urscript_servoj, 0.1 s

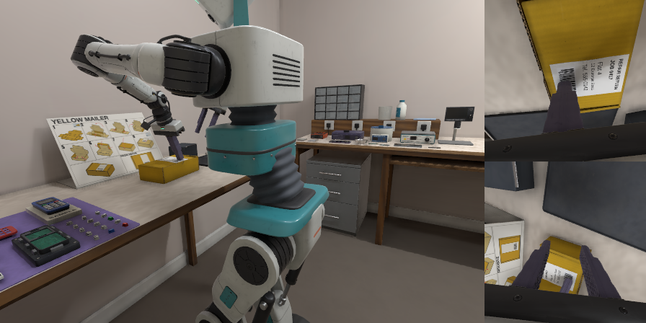R joints 99 70 -96 114 -88 66 -53, 486 -259 160, 32 28 -90, -93 -8 -36, 50. L joints 103 7 -116 85 -67 46 -18, 473 -92 78, 4 -38 -93, 100 9 1, 0. Torso joints 343. Base. Camera -343 623 300, 55 -80 -23, -83 -56 -4
servoj([1.7286, 1.2181, -1.6683, 1.9899, -1.5292, 1.1568, -0.9263]) # right
rq_move(155) # right
servoj([1.7933, 0.1260, -2.0288, 1.4750, -1.1746, 0.8001, -0.3096]) # left
rq_move(255) # left
set_torso([0.343])
set_base([0.000, 0.000, 0.0000])

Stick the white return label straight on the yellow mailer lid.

servoj([1.7286, 1.2172, -1.6680, 1.9873, -1.5278, 1.1573, -0.9279]) # right
servoj([1.7953, 0.1277, -2.0207, 1.4695, -1.1626, 0.8181, -0.3198]) # left
set_base([0.000, 0.000, -0.0001])
